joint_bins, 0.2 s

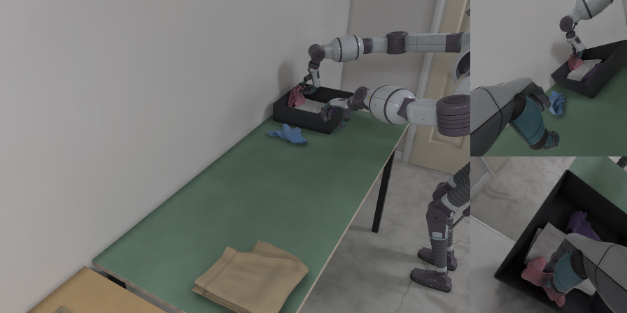R joints 99 16 -86 54 76 -78 -141, 956 -85 937, 71 -1 -71, -71 1 -71, 0, tips 22 44 153, 29 62 155, 6 60 153. L joints 41 90 -37 128 49 -30 39, 594 371 1008, 24 -9 -97, -91 33 -26, 60, tips 21 -17 153, 30 -98 154, 6 -98 155. Torso joints 501. Base. Camera 24 2096 1905, 47 -71 -52, -84 -54 -2

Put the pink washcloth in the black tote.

126 132 128 138 126 128 133 0 128 128 128 128 128 128 128 128 128 128 128 128 128 128 128 128 129 128 128 128 128 128 128 128 128 128 128 128 128 128
